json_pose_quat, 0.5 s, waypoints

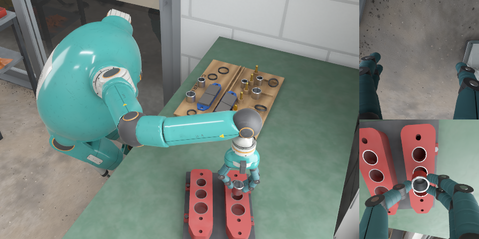R 448 -627 954, 1 -1 -100, 99 -13 1, 23, tips 0 -20 145, 12 21 147, -12 19 147. L 85 354 217, 0 0 -100, 0 -100 0, 126, tips 0 75 145, 12 -74 147, -12 -74 147. Base. Camera 242 -1273 1812, 5 73 -68, 100 -7 0
{"right": {"position": [0.448, -0.627, 0.954], "rotation": [0.006, 0.751, 0.660, 0.000], "gripper": 0.023, "thumb": [0.000, -0.020, 0.145], "index": [0.012, 0.021, 0.147], "middle": [-0.012, 0.019, 0.147]}, "left": {"position": [0.085, 0.354, 0.217], "rotation": [0.002, -1.000, 0.000, 0.001], "gripper": 0.126, "thumb": [0.000, 0.075, 0.145], "index": [0.012, -0.074, 0.147], "middle": [-0.012, -0.074, 0.147]}, "base": [0.000, 0.000, 0.000]}

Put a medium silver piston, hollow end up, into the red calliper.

{"right": {"position": [0.449, -0.627, 0.945], "gripper": 0.008, "thumb": [0.000, -0.003, 0.139], "index": [0.012, 0.007, 0.142], "middle": [-0.012, 0.007, 0.143]}}
